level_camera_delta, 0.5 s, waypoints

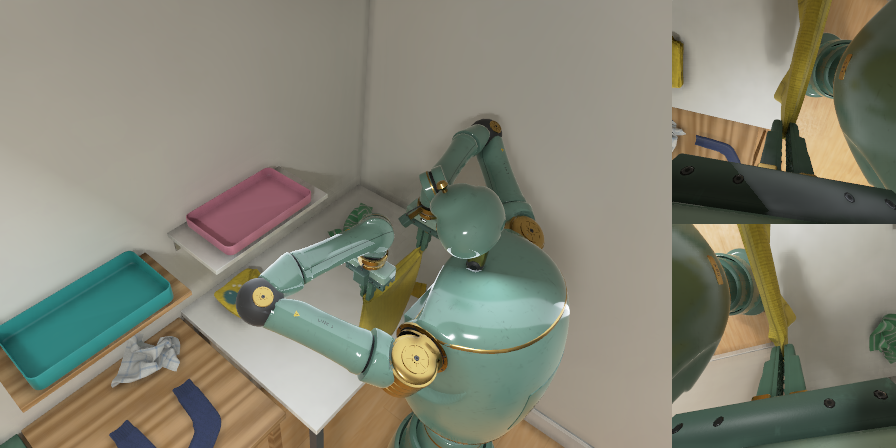R 242 966 988, -3 100 3, -75 -4 66, 4. L 86 964 815, -3 100 3, 75 5 -66, 7. Base. Camera 2106, 1 67 74, 100 -1 0

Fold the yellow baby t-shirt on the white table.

R500500500500500500498 L500500500500500500501 B500500500
